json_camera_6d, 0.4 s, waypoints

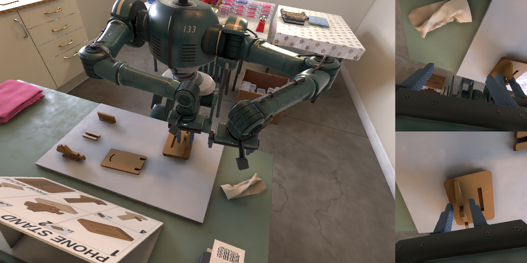R -47 32 704, -9 68 73, -98 -18 5, 34. L 101 51 609, -2 39 92, -98 -19 6, 110. Base. Camera 1418, 9 -68 -73
{"right": {"position": [-0.047, 0.032, 0.704], "rotation": [-0.165, 0.711, -0.683, -0.982, -0.181, 0.049], "gripper": 0.034}, "left": {"position": [0.101, 0.051, 0.609], "rotation": [-0.194, 0.901, -0.389, -0.981, -0.186, 0.059], "gripper": 0.110}, "base": [0.000, 0.000, 0.000]}

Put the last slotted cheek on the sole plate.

{"right": {"position": [-0.094, -0.003, 0.655], "rotation": [-0.380, 0.652, -0.655, -0.921, -0.335, 0.201], "gripper": 0.034}, "left": {"position": [0.101, 0.051, 0.609], "rotation": [-0.194, 0.901, -0.389, -0.981, -0.186, 0.059], "gripper": 0.110}, "base": [0.000, 0.000, 0.000]}
